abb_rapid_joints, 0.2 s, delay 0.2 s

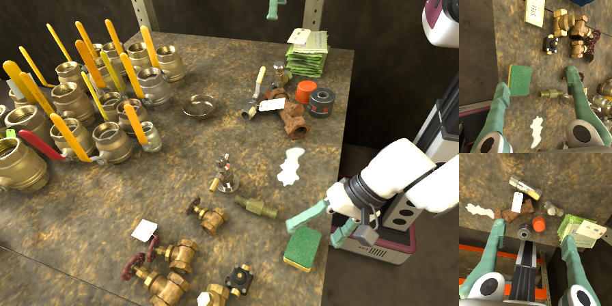R joints 99 -3 23 -159 114 -150, 523 65 345, 0 0 -100, 0 -100 0, 100. L joints -55 99 79 -44 10 59, 296 646 148, 46 30 -84, 80 26 54, 100. Torso joints 869. Camera 332 928 677, 28 -61 -74, -94 -34 -8
T_ROB_R: MoveAbsJ [98.8,-3.2,23.1,-159.0,113.6,-149.9], vmax, fine, tool0;
T_ROB_R: g_MoveTo 100.0;
T_ROB_L: MoveAbsJ [-55.0,99.0,79.0,-43.9,10.3,58.9], vmax, fine, tool0;
T_ROB_L: g_MoveTo 100.0;
Set_torso [869.4];

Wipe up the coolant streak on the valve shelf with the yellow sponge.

T_ROB_R: MoveAbsJ [99.1,-3.2,22.4,-158.9,113.3,-150.0], vmax, fine, tool0;
T_ROB_L: MoveAbsJ [-35.3,95.5,79.0,-92.0,35.9,82.6], vmax, fine, tool0;
Set_torso [868.5];
